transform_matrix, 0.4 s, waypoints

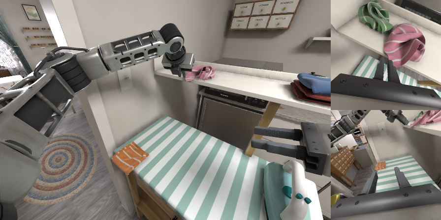R 423 -71 1163, 20 93 -30, 98 -22 -2, 48. L 654 213 1226, 74 4 -67, 5 -100 0, 11. Base. Head 26 32. Camera 121 39 1379, 77 37 -52, 44 -90 0
right matrix: 0.084 0.976 0.202 0.423 0.290 -0.217 0.932 -0.071 0.953 -0.019 -0.301 1.163; gripper: 0.048
left matrix: 0.673 0.054 0.738 0.654 0.033 -0.999 0.042 0.213 0.739 -0.004 -0.674 1.226; gripper: 0.011
base: 0.000 0.000 0.000
head: 0.450 0.551

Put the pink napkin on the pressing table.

right matrix: 0.085 0.974 0.210 0.423 0.289 -0.226 0.930 -0.075 0.953 -0.019 -0.301 1.163
left matrix: 0.674 0.005 0.738 0.664 0.001 -1.000 0.006 0.179 0.738 -0.004 -0.674 1.226
base: 0.000 0.000 0.044
head: 0.449 0.552
